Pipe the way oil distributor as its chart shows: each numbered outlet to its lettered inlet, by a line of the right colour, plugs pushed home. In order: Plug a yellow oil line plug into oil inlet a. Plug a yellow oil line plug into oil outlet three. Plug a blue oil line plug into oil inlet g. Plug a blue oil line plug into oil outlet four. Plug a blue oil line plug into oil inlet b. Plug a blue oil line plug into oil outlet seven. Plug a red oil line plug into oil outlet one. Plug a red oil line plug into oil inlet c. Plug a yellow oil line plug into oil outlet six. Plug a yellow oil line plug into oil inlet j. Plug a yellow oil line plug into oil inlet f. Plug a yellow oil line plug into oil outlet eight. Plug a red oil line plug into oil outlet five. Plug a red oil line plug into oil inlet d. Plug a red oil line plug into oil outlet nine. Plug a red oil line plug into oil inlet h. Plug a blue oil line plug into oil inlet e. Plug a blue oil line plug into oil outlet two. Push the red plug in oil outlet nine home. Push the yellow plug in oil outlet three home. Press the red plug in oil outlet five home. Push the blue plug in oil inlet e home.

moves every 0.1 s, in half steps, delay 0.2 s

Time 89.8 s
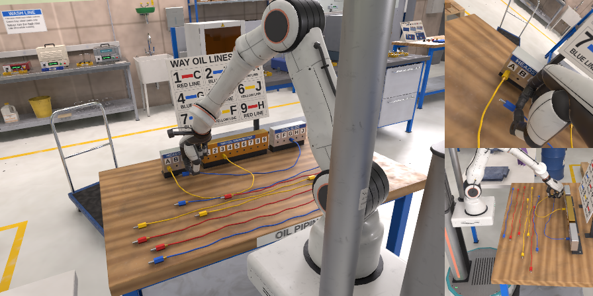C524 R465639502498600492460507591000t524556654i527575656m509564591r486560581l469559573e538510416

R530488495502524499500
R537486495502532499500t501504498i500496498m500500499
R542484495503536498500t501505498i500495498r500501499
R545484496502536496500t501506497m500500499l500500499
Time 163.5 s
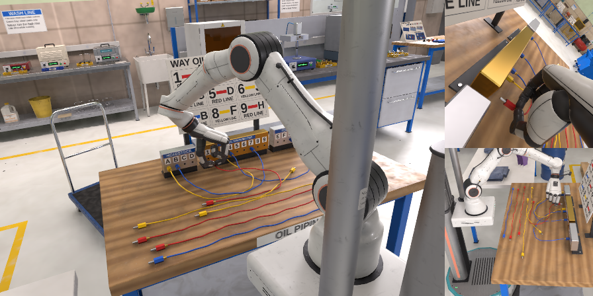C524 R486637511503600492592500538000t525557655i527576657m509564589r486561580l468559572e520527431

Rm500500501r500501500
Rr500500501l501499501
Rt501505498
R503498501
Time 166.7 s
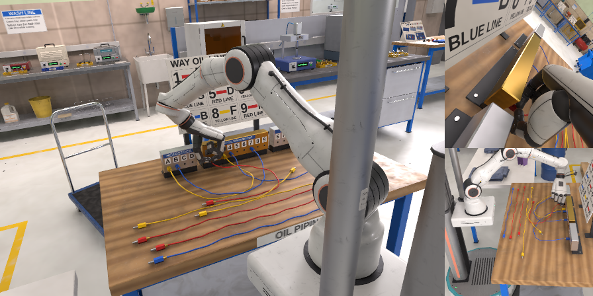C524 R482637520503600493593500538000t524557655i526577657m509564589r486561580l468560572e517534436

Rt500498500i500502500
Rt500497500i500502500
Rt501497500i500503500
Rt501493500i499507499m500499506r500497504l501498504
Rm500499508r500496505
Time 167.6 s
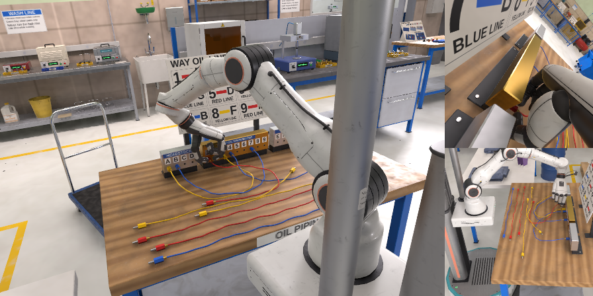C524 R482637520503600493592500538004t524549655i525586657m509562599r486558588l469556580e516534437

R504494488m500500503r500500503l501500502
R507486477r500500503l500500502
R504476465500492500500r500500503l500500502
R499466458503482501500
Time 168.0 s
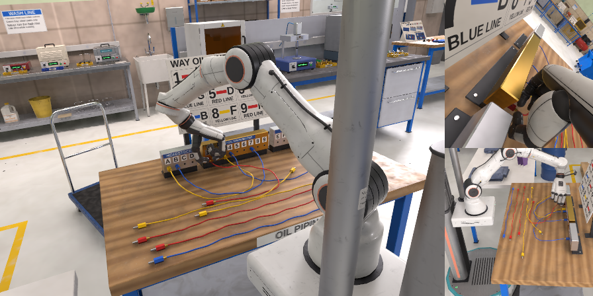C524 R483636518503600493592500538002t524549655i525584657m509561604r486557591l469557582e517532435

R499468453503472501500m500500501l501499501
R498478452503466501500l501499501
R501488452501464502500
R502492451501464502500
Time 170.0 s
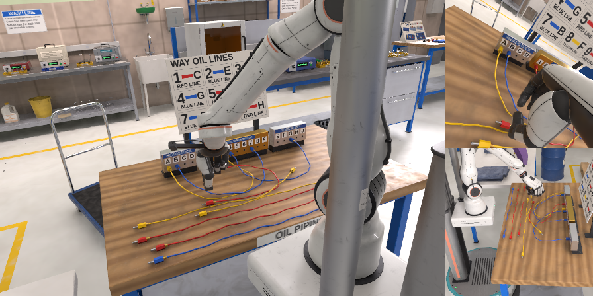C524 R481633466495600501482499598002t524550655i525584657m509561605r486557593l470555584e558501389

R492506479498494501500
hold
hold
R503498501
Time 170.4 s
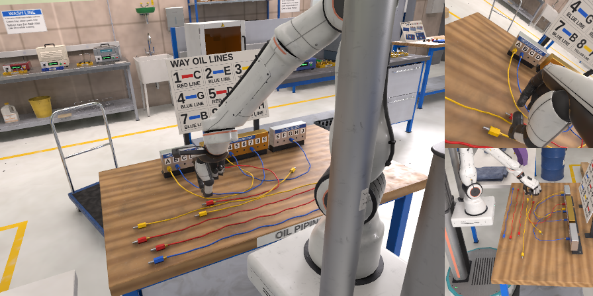C524 R479634461495600500474499597002t524550655i525584657m509561605r486557593l470555584e559501388

hold
B500496500
B498484500
B497470500
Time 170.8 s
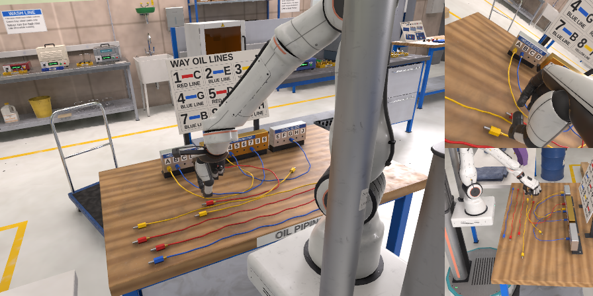C524 R479634462495600499474499597002t524550655i525584657m509561605r486557593l470555584e560501388

B496464500
B497469500
B499484500
hold
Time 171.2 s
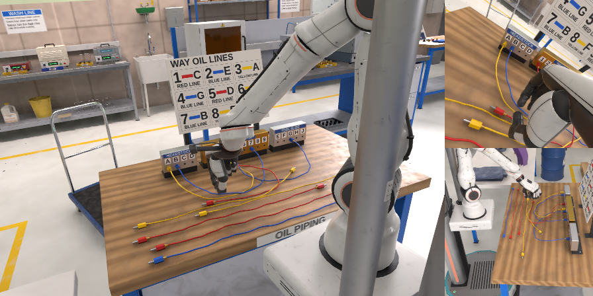C524 R493634467494600499474499597002t524550655i525584657m509561605r486557593l470555584e573501393

hold
hold
hold
R497510499
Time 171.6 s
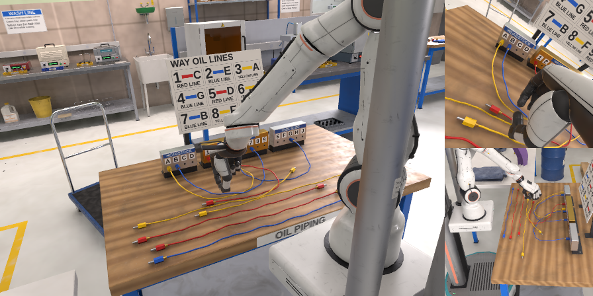C524 R493634467495600499474499597002t524550655i525584657m509561605r486557593l470555584e573501394

R489526497500498500500
R482546495
R481556493500498500500
R486548492
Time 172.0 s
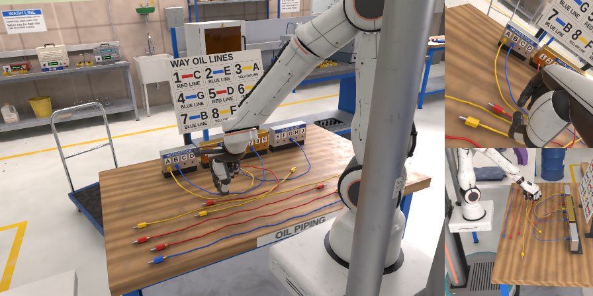C524 R490640467495600499473500596002t524550654i525584657m509561605r486557593l470555584e567502398

R492532495
R499516498
hold
R503500501
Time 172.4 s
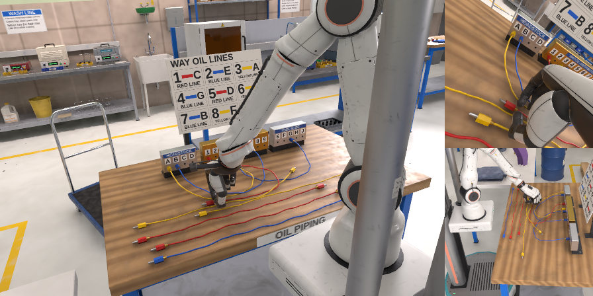C524 R488648466495600499473500596002t524550655i525584657m509561605r486557593l470555584e560504402

hold
hold
R503498501500498500500
hold
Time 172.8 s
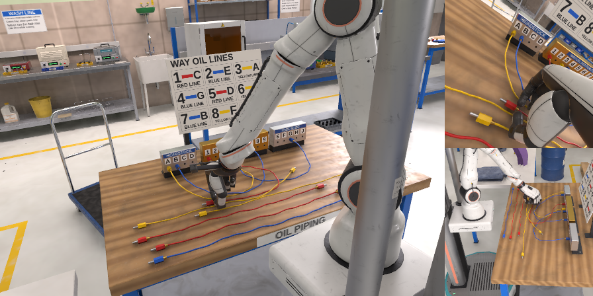C524 R488648466495600499473499596002t524550655i525584657m509561605r486557593l470555584e559504402

hold
Rt500502500i500497500
Rt500505500i500495500
Ri500495500
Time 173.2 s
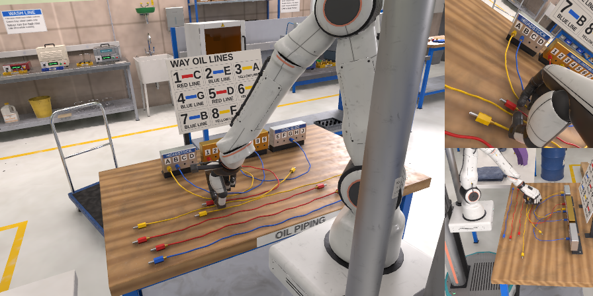C524 R488648466495600499472499596001t524550655i525584657m509561605r486557593l470555584e560504402

Rt500504500i501494500
Rt500503500i501494500
Rt500503500i501494499
Rt500504500
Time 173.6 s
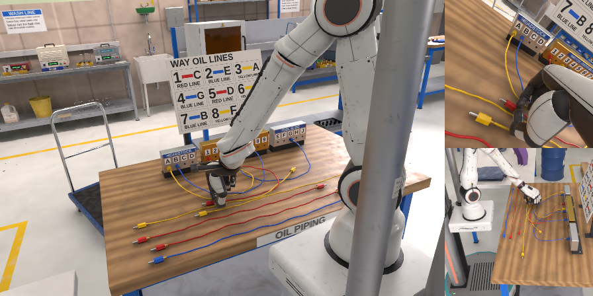C524 R488648466495600499472499596000t524555655i526577657m509561605r486557593l470555584e560504402

Rt500501499
Rt501504497i501495497m500500497r500500497l500500497
Rt501507495i501492495m500499495r500500496l501500496
Rt501509495i501492495r500500496l501501496
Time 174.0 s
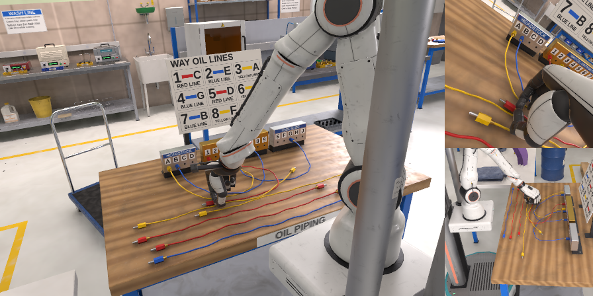C524 R488648466495600499472499596000t524556655i527575657m509561604r486557593l470556584e560504402

R502498499i502491495m500500495r500500496l501501496
Rm500500495r500500496
R502494499r500501496l500501497
R502490499m500500496r499501496l500501497
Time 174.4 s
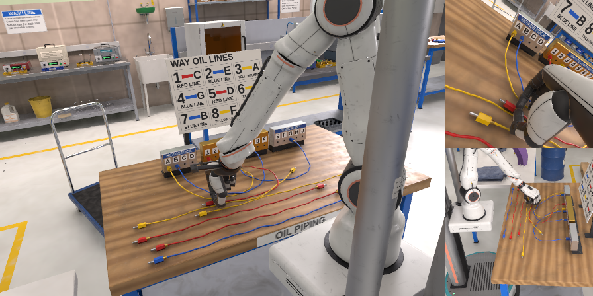C524 R488648466495600499472499596000t524556655i527575657m509561598r486557587l470557578e560504402

R503478501m500500496r499501496l500501497
R501468502
R500464500i501492496m500501497r500501497l500501497
R502466499
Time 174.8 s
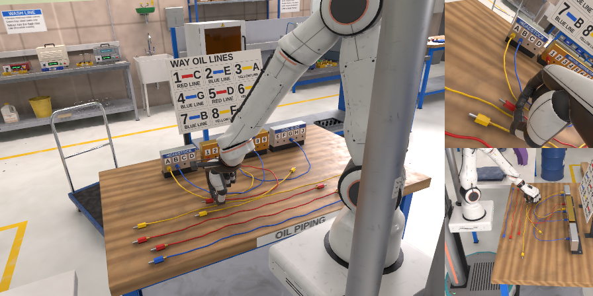C524 R488644466495600499472499596000t524556655i527575657m509561593r486558583l469558575e563503400

R502476499t502510495m500502498r500502498l500501498
hold
Rm500502498r499502499
R501500502
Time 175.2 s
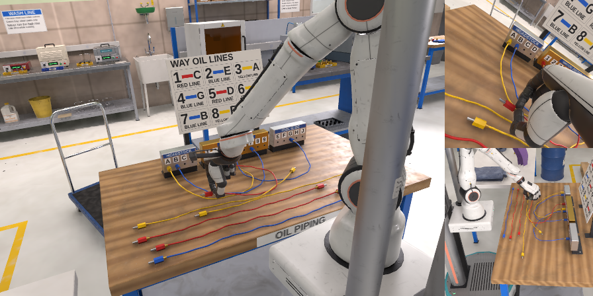C524 R488639466495600499472499596000t524556655i527575657m509563590r486560580l469559572e567502397

hold
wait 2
R501500502
hold
hold
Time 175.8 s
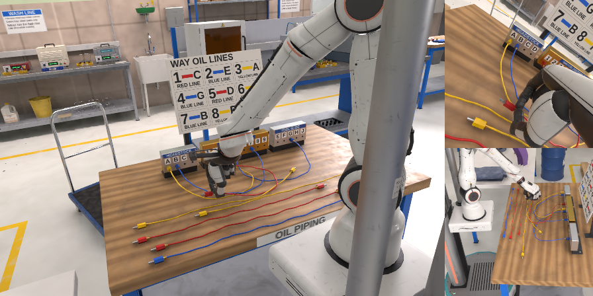C524 R488639466495600499472500596000t524556655i527575657m509564589r485561580l469559572e567502398

hold
R499496503500506500500
R495494508500510500500
R490492514500518500500
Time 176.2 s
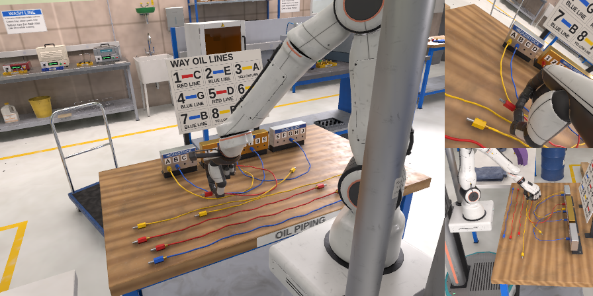C524 R488639466495600499474500596000t524556655i527575657m509564589r485561580l469559572e566502398

R487492517501526497500
R484490520501534497500
R481490522501536497500
R479490523501538497500
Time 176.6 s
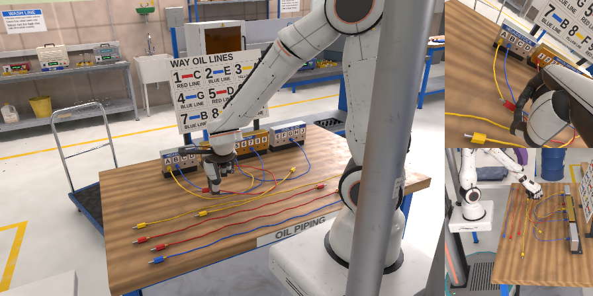C524 R485637470496600500493500600000t524556655i527575657m509564589r485561580l469559572e561503400

R482490523500538496500
R482490523500536496500
R480490524501536497500
R481492526501538497500
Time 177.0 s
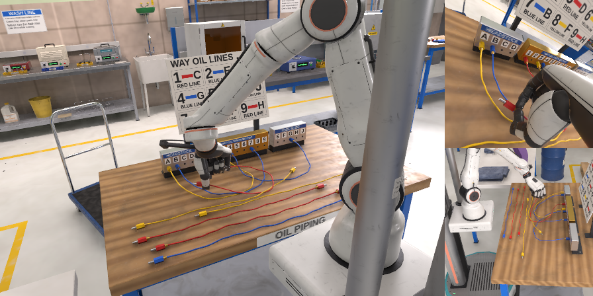C524 R480635475498600500521500598000t524556655i527575657m509564589r485561580l469559572e551506405

R483494525499538498500
R481494526499536498500
R482494528498536497500
R484496527498536497500
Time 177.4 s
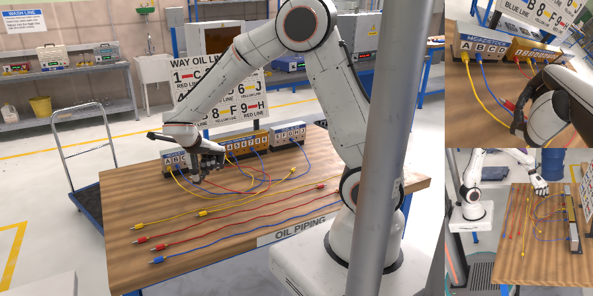C524 R476634481500600500549500587000t524556655i527575657m509564589r485561580l469559572e540511410

R484496527499538498500t501509495i501491495r500501499
R484498527499538498500
R485498528499536498500
R485500528499536498500
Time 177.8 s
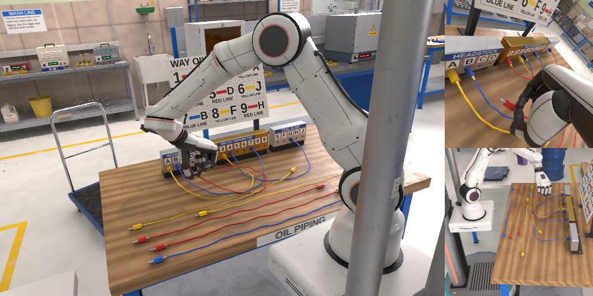C524 R472633487501600499572500569000t524556655i526575657m509564589r486561579l469559572e530519417

R483502530497536499500
R482506535497534499500
R482510542497530499500
R482514542500518500500
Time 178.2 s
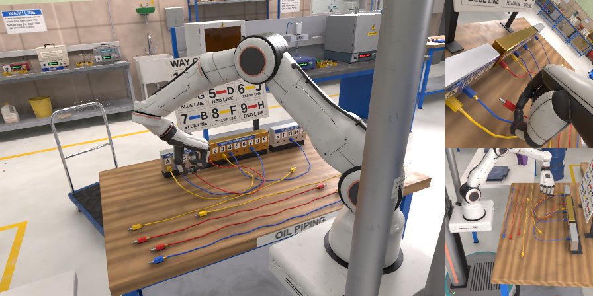C524 R467634494502600496589500546000t524556655i526575657m509564589r486561579l469559572e521530426

R487514539
R493510526
R496504512
hold
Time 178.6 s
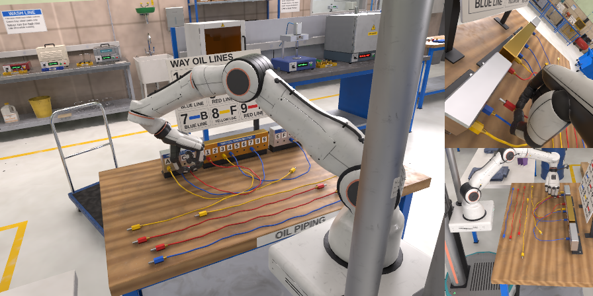C524 R464637502502600496592500539000t524556655i526575657m509564589r486561579l469559572e516540432

hold
hold
hold
hold
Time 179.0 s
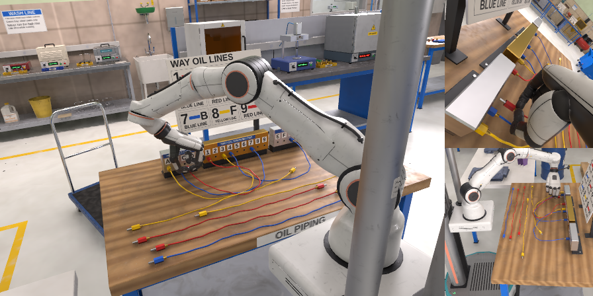C524 R463637502502600496592500539000t524556655i526575657m509564589r486561579l469559572e515540432

R503496498
hold
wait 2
R500498504
R500498512
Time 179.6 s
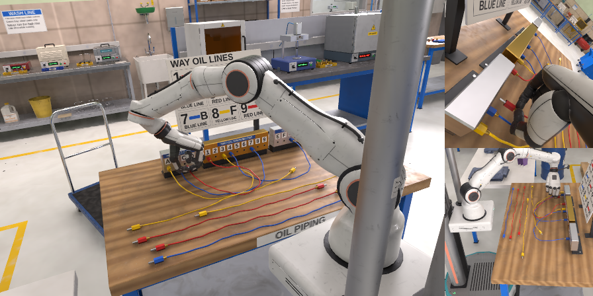C524 R463637502502600496592500539000t524556655i526575657m509564589r486561579l469559572e516540432

R497498518498500501500
R494498520
R496498517
R499498510
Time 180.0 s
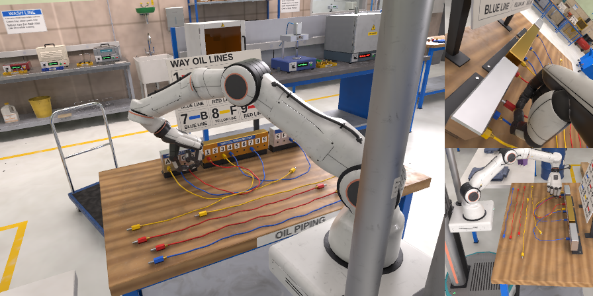C524 R462637505501600495592500539000t524556655i526575657m509564589r486561579l469559572e514543434

R499498506
hold
hold
hold
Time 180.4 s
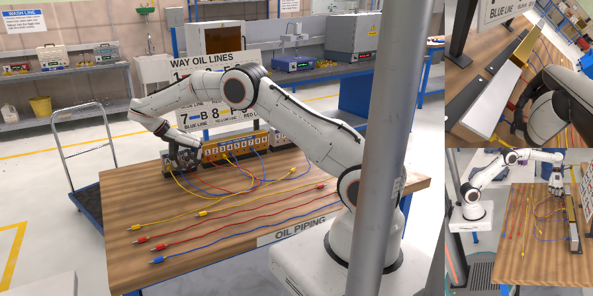C524 R462637506501600495592501539000t524556655i526575657m509564589r486561579l469559572e514545435

R505496492504498500500
R510496482506498501500
R512496478504500502500
R511496484
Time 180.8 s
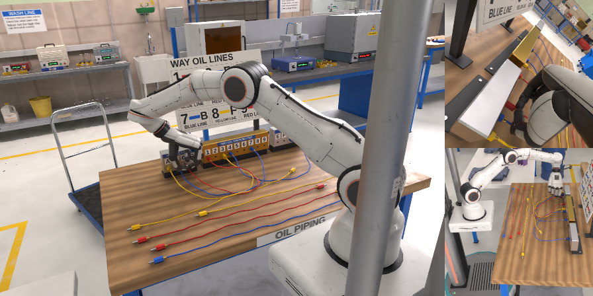C524 R462637505501600498592500540000t524556655i526575657m509564589r486561579l469559572e515542433

hold
hold
hold
R499498503
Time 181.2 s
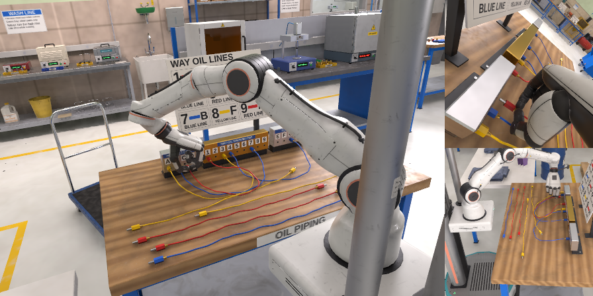C524 R463637503501600499592500540000t524556655i526575657m509564589r486561579l469559572e516539432

R496496505
R495498510
R495498515
R498498515
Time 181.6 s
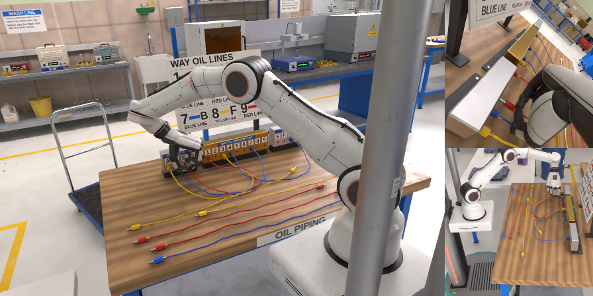C524 R462637504501600498592500539000t524556655i526575657m509564589r486561579l469559572e515541433

R500498512
R500498504
hold
hold
